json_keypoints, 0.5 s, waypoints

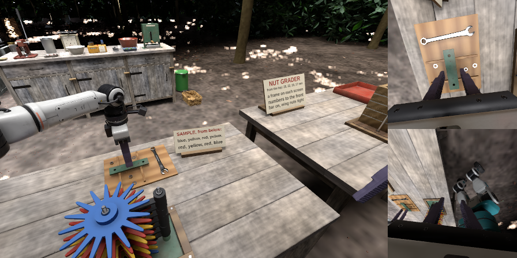R 415 -191 263, -25 43 -87, -86 -51 0, 50. L 541 447 59, -1 0 -100, -71 -71 0, 47. Base. Camera 153 31 533, 78 29 -55, 35 -94 0
{"right": {"points": [445.1, -241.7, 367.3, 444.6, -172.5, 263.2, 384.5, -208.6, 263.1]}, "left": {"points": [541.4, 446.5, 179.3, 516.8, 422.9, 59.4, 564.4, 470.3, 59.1]}, "base": [0.0, 0.0, 0.000]}

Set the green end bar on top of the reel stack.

{"right": {"points": [444.5, -242.4, 367.4, 444.1, -173.3, 263.2, 383.8, -209.0, 263.3]}, "left": {"points": [541.9, 448.2, 145.6, 525.4, 432.4, 25.7, 556.7, 463.6, 25.5]}}
